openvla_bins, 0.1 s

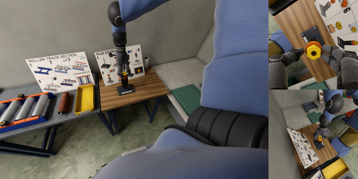R -81 -124 682, 0 66 75, 23 -73 64, 53, tips 0 -38 177, 15 37 178, -15 37 178. Camera 626, 0 -66 -76

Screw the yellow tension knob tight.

128 128 128 128 128 128 88 128 128 128 128 128 128 128 128 128
